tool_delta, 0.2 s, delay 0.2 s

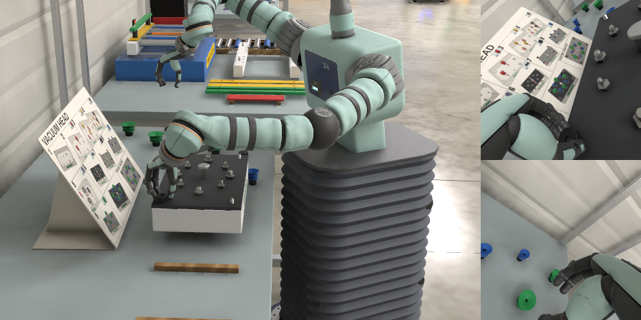R -212 533 1972, 0 100 0, -88 0 48, 37, tips 13 15 104, 20 64 105, 5 64 105. L -175 630 1381, -1 100 0, 77 1 -64, 18, tips 22 -25 103, 19 -57 105, 3 -54 104. Base. Camera 750, 0 37 93, 100 0 0

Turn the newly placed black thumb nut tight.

R499500500500500500501t500499500m500500500 L501500500499501460486t490476490i500511497m501510496 B500500500
